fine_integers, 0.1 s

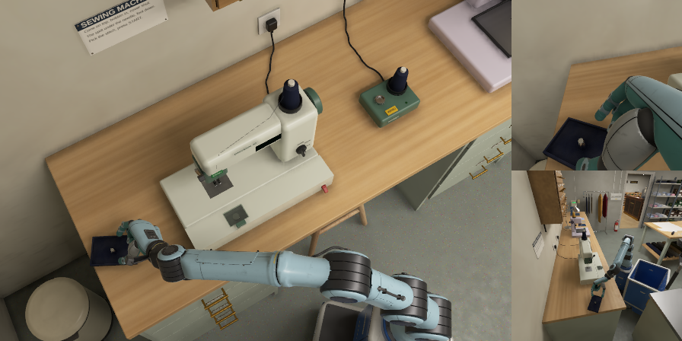R 204 913 970, -28 61 -74, 91 42 0, 42, tips 17 14 148, 17 95 150, 8 51 88, -12 48 75, -26 46 70. Camera -78 388 2432, 38 13 -92, 26 -97 -3
20411,91262,97040,-13257,-20878,-5162,4180,1722,1360,14792,1747,9524,14964,780,5114,8758,-1163,4845,7499,-2559,4636,6950

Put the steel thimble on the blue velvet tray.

20682,87233,99709,-13274,-20905,-5128,4046,1822,1560,14792,1747,9590,14978,781,5150,8821,-1163,4845,7699,-2573,4720,7038
